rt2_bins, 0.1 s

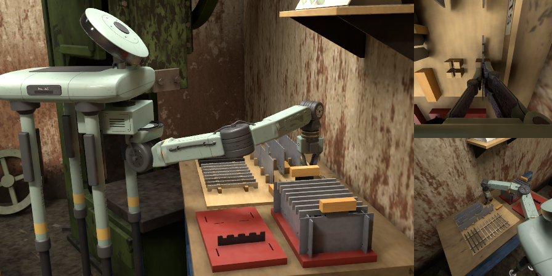R 788 188 62, 0 0 -100, 95 32 0, 2. Base. Camera 775 -1408 630, -22 94 -26, 98 22 -3

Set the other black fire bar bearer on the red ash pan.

0 128 128 132 128 128 128 255 128 128 128
